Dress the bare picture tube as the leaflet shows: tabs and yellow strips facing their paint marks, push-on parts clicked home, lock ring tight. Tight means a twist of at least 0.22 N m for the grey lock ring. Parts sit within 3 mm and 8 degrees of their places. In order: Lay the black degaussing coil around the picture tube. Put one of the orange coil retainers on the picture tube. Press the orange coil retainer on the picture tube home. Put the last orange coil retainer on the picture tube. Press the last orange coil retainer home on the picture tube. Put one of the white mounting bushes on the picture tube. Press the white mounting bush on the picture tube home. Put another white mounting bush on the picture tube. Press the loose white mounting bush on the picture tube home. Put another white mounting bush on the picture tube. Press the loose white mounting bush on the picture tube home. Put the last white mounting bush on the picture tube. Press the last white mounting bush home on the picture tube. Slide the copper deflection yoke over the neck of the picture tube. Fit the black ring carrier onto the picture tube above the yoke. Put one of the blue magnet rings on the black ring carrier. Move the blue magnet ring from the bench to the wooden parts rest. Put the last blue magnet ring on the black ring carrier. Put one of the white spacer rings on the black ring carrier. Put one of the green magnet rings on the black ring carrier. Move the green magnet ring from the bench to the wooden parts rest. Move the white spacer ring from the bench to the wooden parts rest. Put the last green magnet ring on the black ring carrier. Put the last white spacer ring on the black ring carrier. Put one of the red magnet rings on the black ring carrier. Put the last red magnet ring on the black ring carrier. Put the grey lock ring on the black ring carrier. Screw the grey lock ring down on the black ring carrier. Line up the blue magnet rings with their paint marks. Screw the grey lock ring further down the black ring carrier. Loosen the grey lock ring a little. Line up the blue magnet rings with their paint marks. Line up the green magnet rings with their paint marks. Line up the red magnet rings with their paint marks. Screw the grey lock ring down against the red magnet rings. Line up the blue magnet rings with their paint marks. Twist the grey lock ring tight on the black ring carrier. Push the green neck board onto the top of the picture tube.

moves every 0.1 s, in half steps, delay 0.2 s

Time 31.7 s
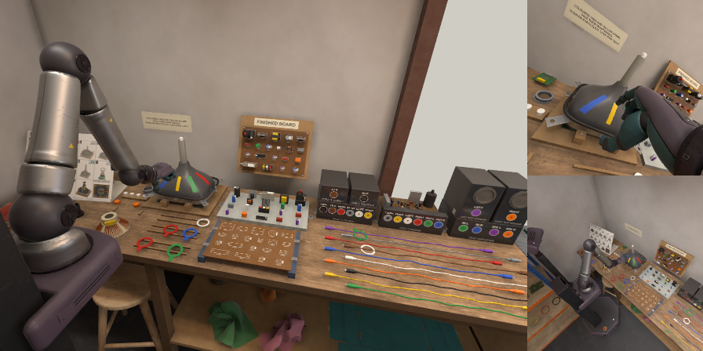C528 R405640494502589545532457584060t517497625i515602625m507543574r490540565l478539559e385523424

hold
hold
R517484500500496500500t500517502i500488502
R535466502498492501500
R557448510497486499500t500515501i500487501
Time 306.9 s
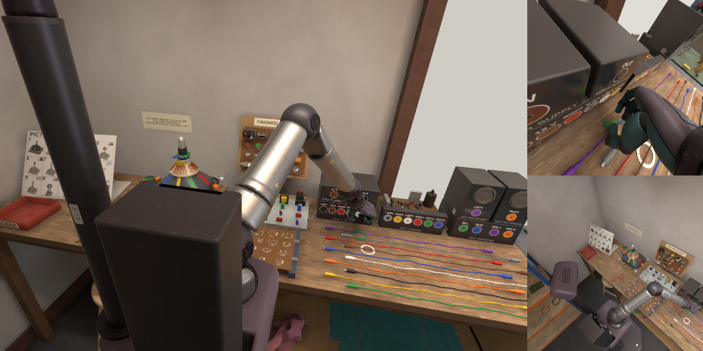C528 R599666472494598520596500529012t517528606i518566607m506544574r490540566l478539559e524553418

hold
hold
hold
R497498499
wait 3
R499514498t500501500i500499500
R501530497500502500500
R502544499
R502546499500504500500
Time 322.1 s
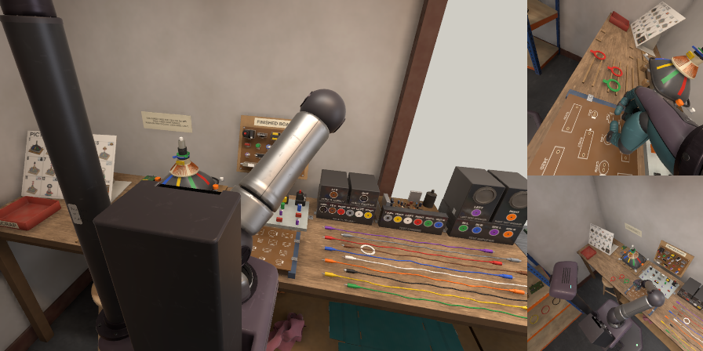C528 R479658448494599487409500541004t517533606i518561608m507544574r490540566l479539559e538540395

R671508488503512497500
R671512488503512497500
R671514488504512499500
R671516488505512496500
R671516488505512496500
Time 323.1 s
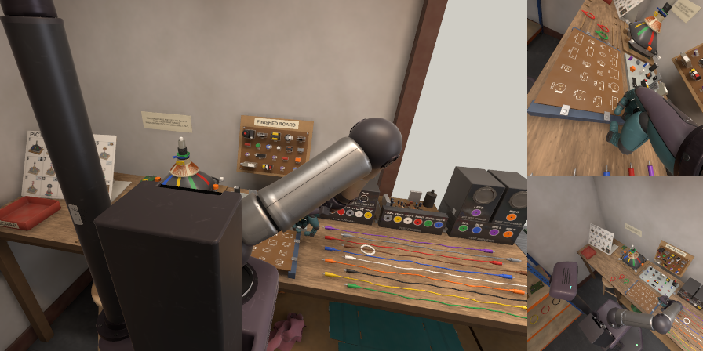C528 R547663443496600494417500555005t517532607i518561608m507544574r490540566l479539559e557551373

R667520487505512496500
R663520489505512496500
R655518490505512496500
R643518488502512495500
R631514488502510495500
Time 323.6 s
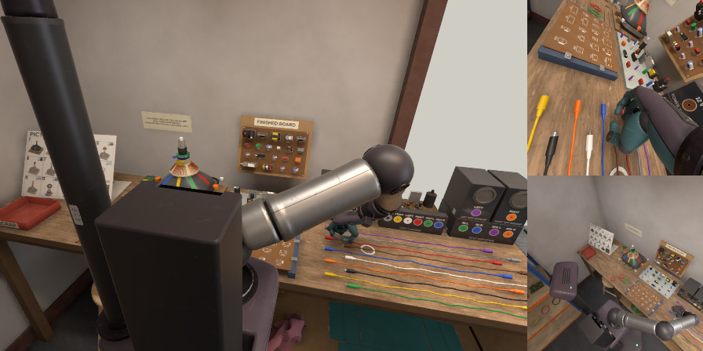C528 R580667441497600498421499561005t517532607i518561608m507544574r490540566l479539559e564565371

R608512491502508495500
R586510495503506497500
R554506496
hold
hold
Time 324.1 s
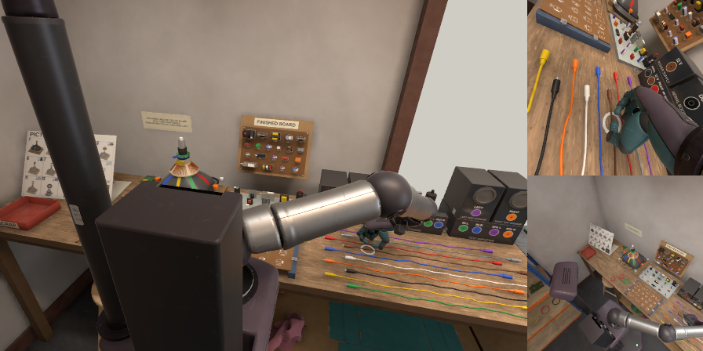C528 R604670439499600500425500566005t517532607i518561608m507544574r490540566l479539559e567579374

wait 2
R499498498
R499500498
R496512500500496500500
R491528499500492500500
R490534502
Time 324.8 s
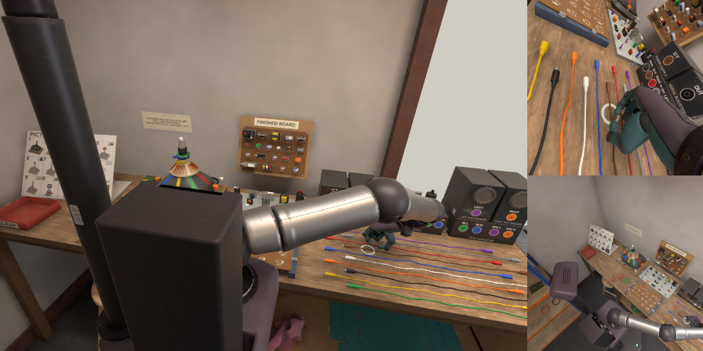C528 R606670438500600500425500566005t517532607i518561608m507544574r490540566l479539559e567581375

R492534501
R496526500
R497522499
hold
R497506499
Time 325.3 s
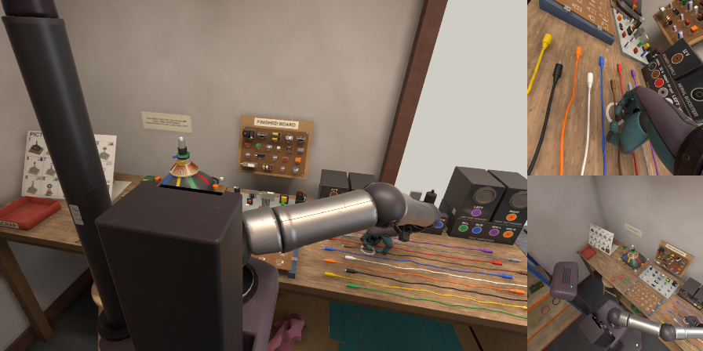C528 R605677439500600500423500564005t517532607i518561608m507544574r490540566l479539559e567586376

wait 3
R499498498
hold
R499500498
R497504499
R497508499
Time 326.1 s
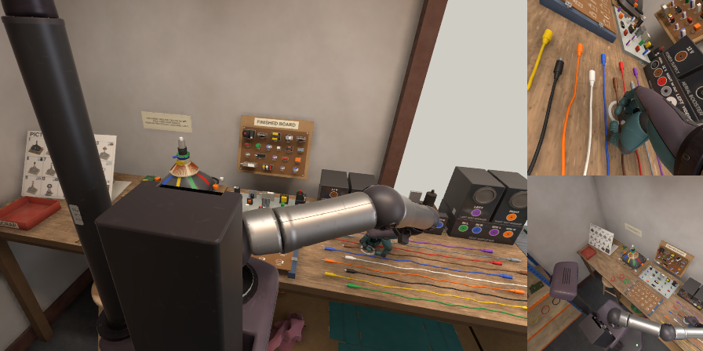C528 R605678439500600500423500564005t517532607i518561608m507544574r490540566l479539559e567586376

hold
R497506499
hold
R497502499t500505500i500495500
hold
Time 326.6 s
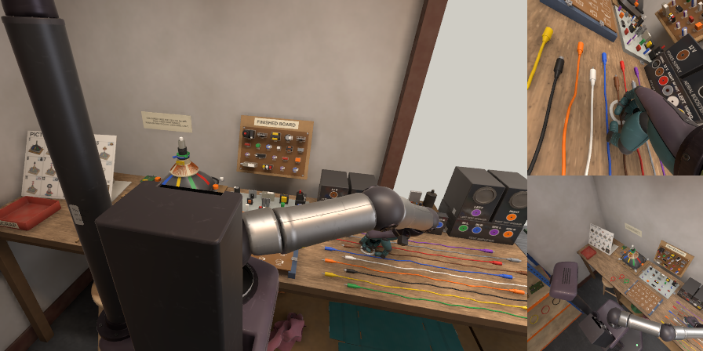C528 R605679439500600500423500564004t517532607i518561608m507544574r490540566l479539559e567587377

Ri500495500
Ri500495500
hold
Rt500499500i500495500
Rt500499498i500499499
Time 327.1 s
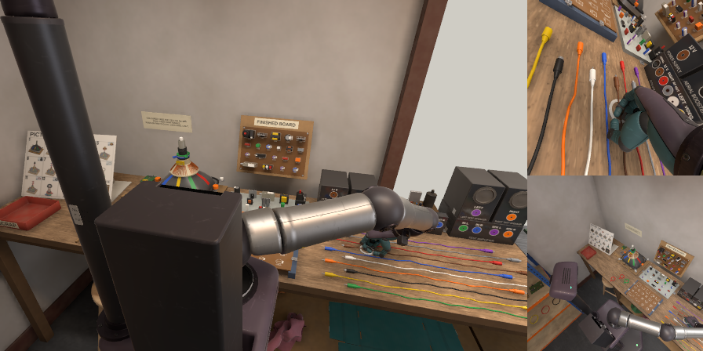C528 R605679439500600500423500564000t517537607i519555608m507544574r490540566l479539559e567588377

Rt501502497i501498498m500500497r500501498l500500498
Rr500500497
Rt501505498i501497499m500500497l500500497
R499500496m500500497r500500497
Rm500500497r500500497l501501498
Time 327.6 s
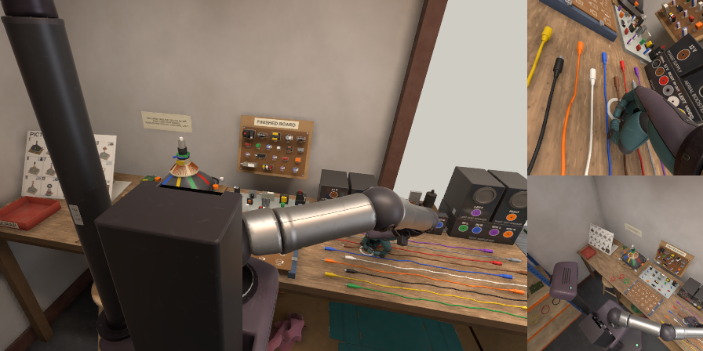C528 R605680439500600500423500564000t518536605i520554607m507544571r490540564l479539557e567588377

Ri500496499m500500497l501501498
Rm500500497r500500497l501501498
Rm500500497l500500498
R500500500499500498500
R500498504497500499500m500500497r500501498l500500498
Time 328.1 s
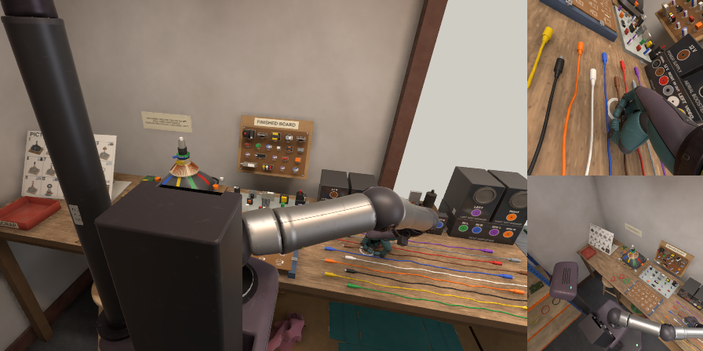C528 R605680439500600500423500564000t517536606i519553607m507544567r490540560l479540554e567588377

R500494506487500501500
R501492508474500504500
R498488507464500507500m500501499r500501499l500501499
R498484501460500507500
R495484491462500506500
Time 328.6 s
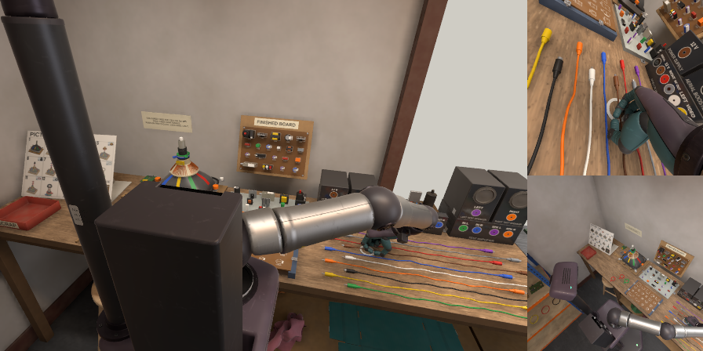C528 R606679439498600492423504564000t517536606i519553608m507544563r490541557l478540552e565591383

R494486483467500504500t501505498r500501499
R491488478472500504500t501503499i500498499m500500501r500501500l500500501
R492490473476500505500m500500503r500500502l501499502
R491490471480500503500m500499504
R494488472484500502500r500499503l501499502
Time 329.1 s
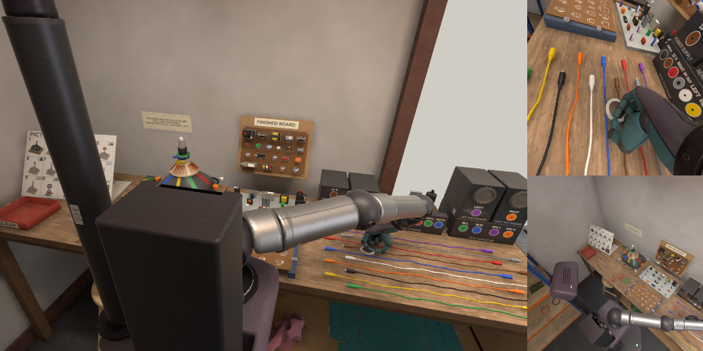C528 R605677436494595469423515562000t517537606i519553608m507545563r490542557l478541552e561601393

R493482477490500502500
R495476481498500501500
R496464484510500498500
R498454488522500496500
R495454491524500495500
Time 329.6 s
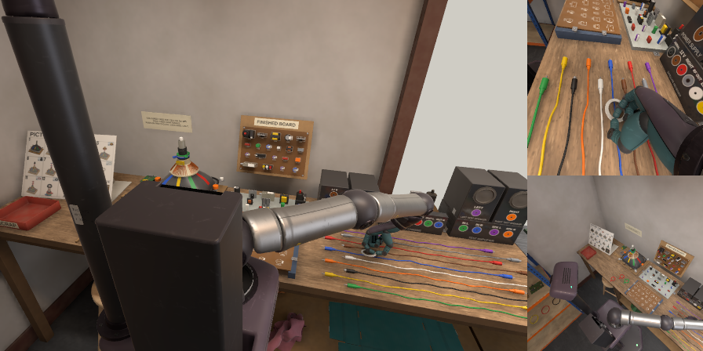C528 R604674432492592462422518560000t518537606i519553608m507544567r490541560l479540554e562594390

R494468496518500497500
R495484498
R497494499
hold
hold
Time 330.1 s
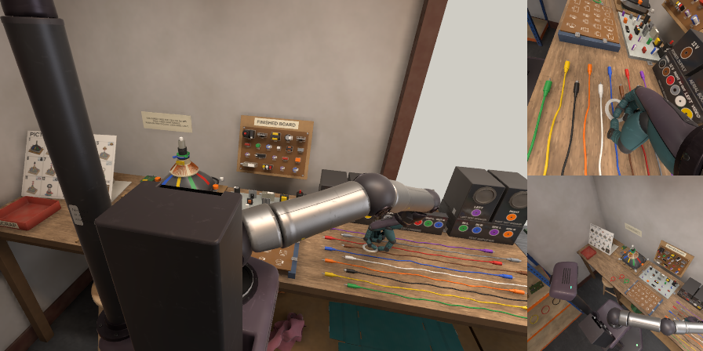C528 R604668431494596473423513562000t518537606i519553608m507544567r490541560l479540554e564582383

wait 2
R495498498
hold
Rt500502499m500500501l500500501
hold
R497498499
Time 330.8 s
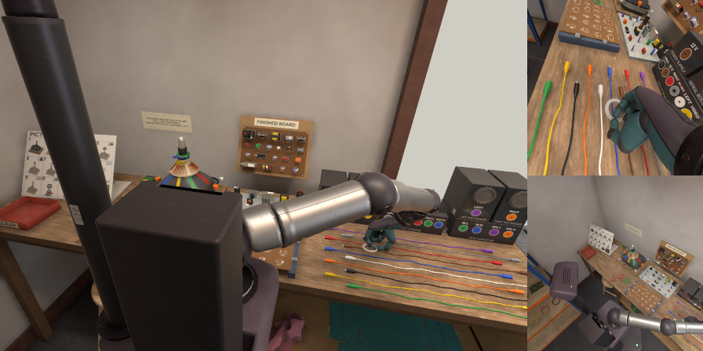C528 R603667431494596473423513562000t518537606i519553608m507544567r490541560l479540554e564582383

hold
hold
R497474499
R494450500
R474434506
R450432511502498499500
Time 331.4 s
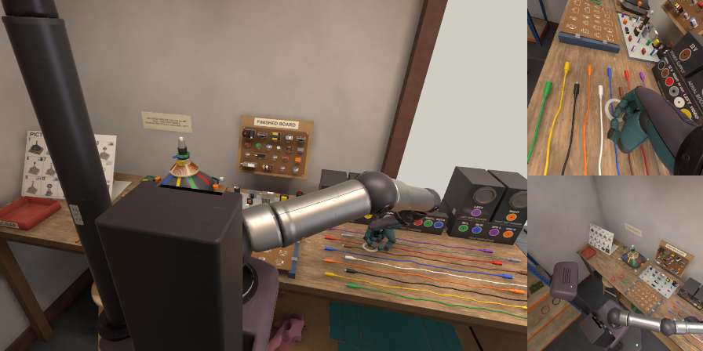C528 R603665431494596473423513562000t518537606i519553608m507544568r490541560l479540555e564579383

R419438518
R395444523504496500500
R372452528505496502500
R356458532505494502500
R344464535505494502500
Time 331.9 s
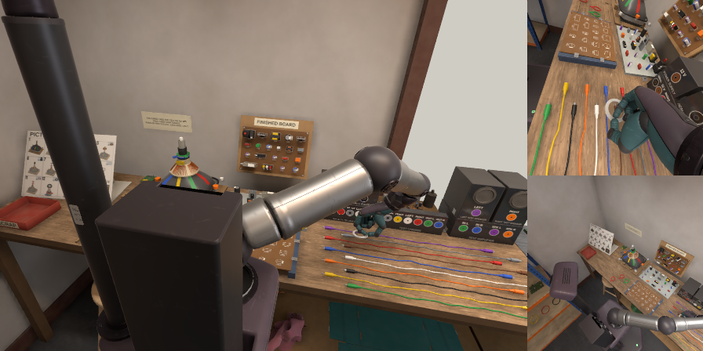C528 R588653435495597474421512561000t518537606i519553608m507544568r490541560l479540555e560561379

R338470537505494502500i501497498
R334474536505494502500l500500499
R332478537505494502500t500503499i501496497m500500499r500500499
R330482538505494502500m500501498l500501498
R330486538505494502500r499501498
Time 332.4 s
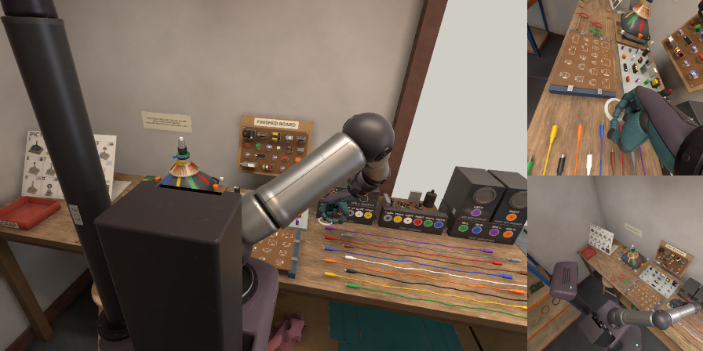C528 R557647444495597477419509558000t518537606i519553607m507544568r490541560l478540554e550545379

R333490539506494504500t500504498m500501498
R333494539r500501498
R333498539506496504500l500500499
R331500540505494502500t501505498m500500499
R333504539505494502500
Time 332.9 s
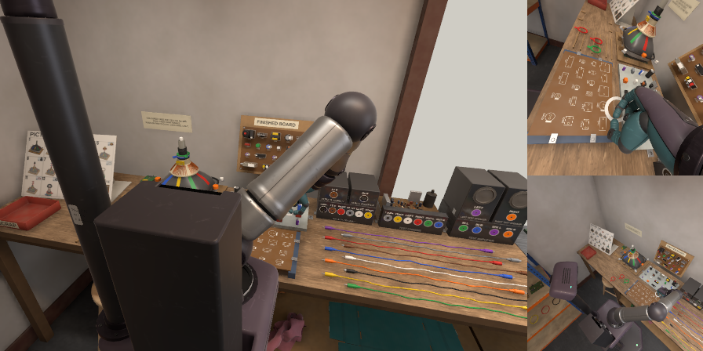C528 R524646453494598480417506555000t518536607i519552607m507545565r490542557l478541553e542537384

R333506539505494502500m500500499
R333512539505494502500r499501499l501501499
R333516539506494504500m500500499
R335522538506494504500
R337528539506496504500
